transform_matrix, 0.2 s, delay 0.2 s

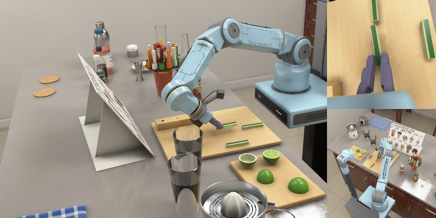R 513 326 51, -71 0 -70, -1 100 1, 11. Base. Camera 930 1490 714, -18 -89 -43, -97 23 -8
matrix: -0.701 -0.014 -0.713 0.513 -0.018 1.000 -0.002 0.326 0.713 0.012 -0.701 0.051; gripper: 0.011
base: 0.000 0.000 0.000

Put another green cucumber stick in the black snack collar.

matrix: -0.817 -0.161 -0.553 0.502 -0.202 0.979 0.014 0.259 0.540 0.123 -0.833 0.114; gripper: 0.007
